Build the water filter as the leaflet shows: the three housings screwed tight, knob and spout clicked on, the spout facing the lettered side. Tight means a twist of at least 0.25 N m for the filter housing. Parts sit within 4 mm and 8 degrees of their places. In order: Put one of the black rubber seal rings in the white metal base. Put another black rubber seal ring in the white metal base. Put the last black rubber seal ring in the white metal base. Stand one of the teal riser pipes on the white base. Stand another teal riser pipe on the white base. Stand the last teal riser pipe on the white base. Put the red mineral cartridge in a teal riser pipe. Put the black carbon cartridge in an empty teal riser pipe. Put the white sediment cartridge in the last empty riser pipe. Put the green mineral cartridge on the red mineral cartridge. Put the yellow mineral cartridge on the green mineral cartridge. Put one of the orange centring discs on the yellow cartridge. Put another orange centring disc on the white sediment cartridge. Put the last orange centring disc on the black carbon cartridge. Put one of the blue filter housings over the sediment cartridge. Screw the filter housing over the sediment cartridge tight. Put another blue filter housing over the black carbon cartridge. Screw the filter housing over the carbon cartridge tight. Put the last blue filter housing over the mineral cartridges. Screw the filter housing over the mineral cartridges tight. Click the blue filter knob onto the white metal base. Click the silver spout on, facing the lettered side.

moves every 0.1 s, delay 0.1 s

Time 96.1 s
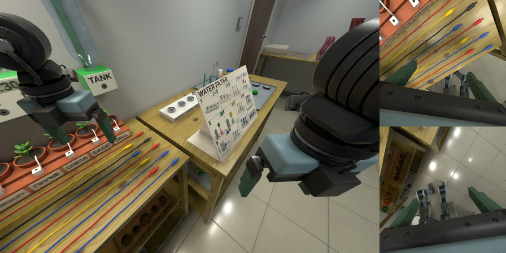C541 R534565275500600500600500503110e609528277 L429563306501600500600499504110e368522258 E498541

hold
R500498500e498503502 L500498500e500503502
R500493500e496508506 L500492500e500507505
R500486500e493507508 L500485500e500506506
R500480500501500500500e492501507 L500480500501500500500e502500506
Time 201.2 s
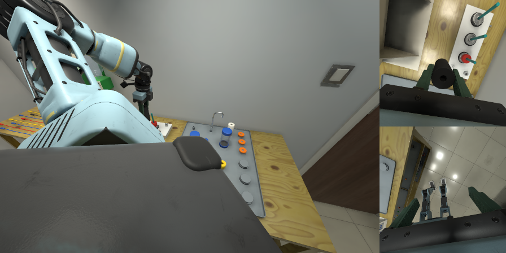C540 R567570213500600500540500408110e593549150 L431595397483599503522500598041e415502333 E566539

L465488538500513501500
L465492537500513501500
L469498534501513500500
L474504529501511500500
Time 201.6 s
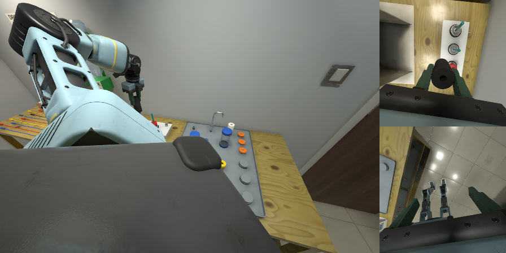C540 R567570213500600500540500408110e593549150 L416590413484599507540500592041e412511337 E566539

L482511519500508501500
L491515510500505501500
L497510504
L499503501501501500500
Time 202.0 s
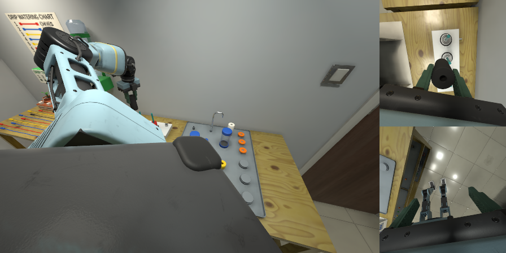C540 R567570213500600500540500408110e593549150 L408594422485599509552500586041e412519342 E566539

hold
hold
L505505507
L508511513
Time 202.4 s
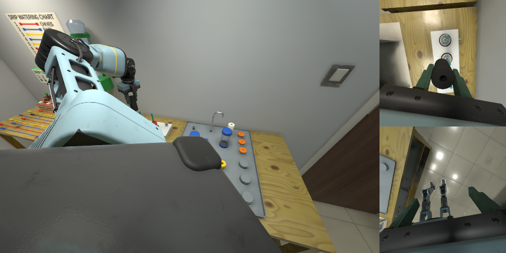C540 R567570213500600500540500408110e593549150 L407595422485598510552499585041e412520343 E566539

L509513514
L507510512
L504507506
L501505502
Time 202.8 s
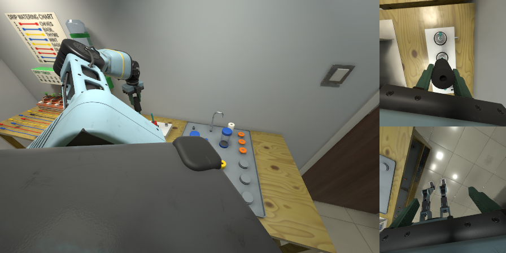C540 R567570213500600500540500408110e593549150 L411600427485598509552500585041e416526348 E566539

L500505500
L500505500
L500505500
L500504500
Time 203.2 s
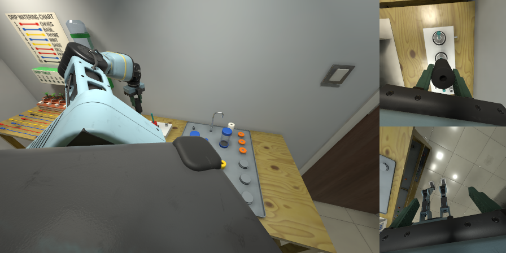C540 R567570213500600500540500408110e593549150 L411602428485598510552499585041e416527348 E566539

L500503500
hold
hold
hold
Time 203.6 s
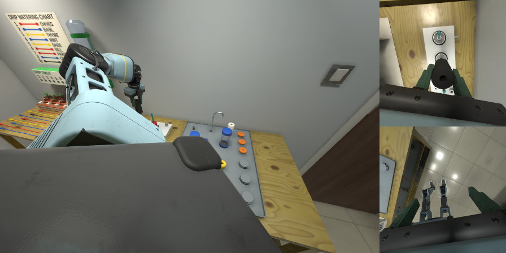C540 R567570213500600500540500408110e593549150 L411604428485598510552499585041e417528349 E566539

L500515500
L500532500
L500543500
L500544500
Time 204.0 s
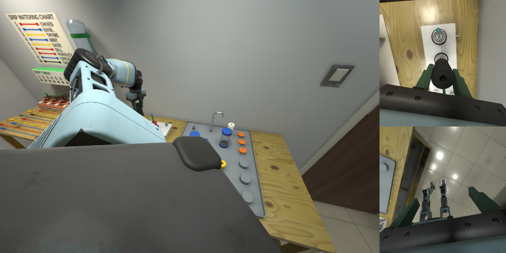C540 R567570213500600500540500408110e593549150 L411613428485598510552499585041e417531350 E566539

L501536500
L500525500
L499513499
L500505499500500500512
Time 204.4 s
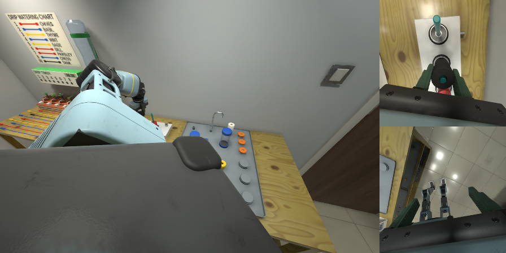C540 R567570213500600500540500408110e593549150 L411627428485598510552499585041e420538353 E566539

L500501500
hold
hold
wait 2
L500486500
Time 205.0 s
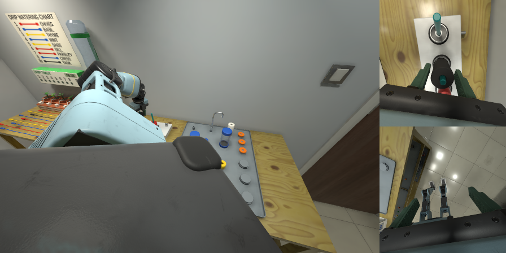C540 R567570213500600500540500408110e593549150 L411628428485598510552499585053e421539354 E566539

L500471500
L500458500e489481489
L503453500500501500508e490479488
L514455501500504501500
